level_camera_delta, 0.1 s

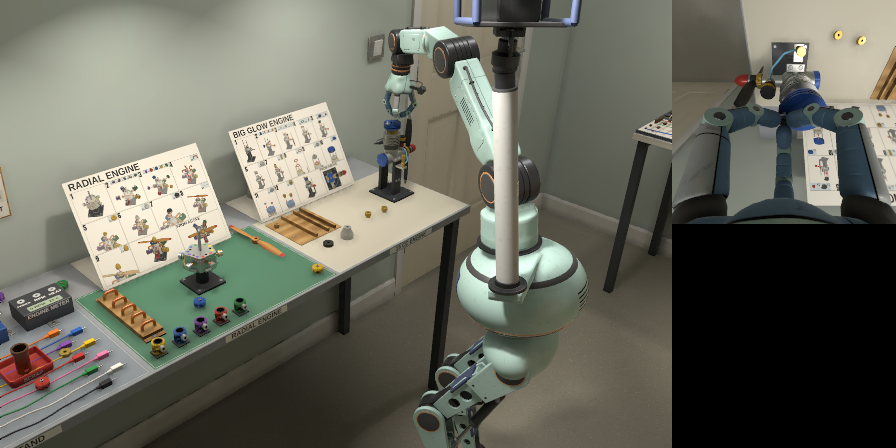R 215 804 2209, -1 100 1, -96 0 -27, 8, tips 0 -13 132, 11 6 132, -10 6 132. Base. Camera 1871, 1 48 88, 100 -2 0

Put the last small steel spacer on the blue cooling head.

R500505500500500500492t500502499i497498498m503497497 B500500500
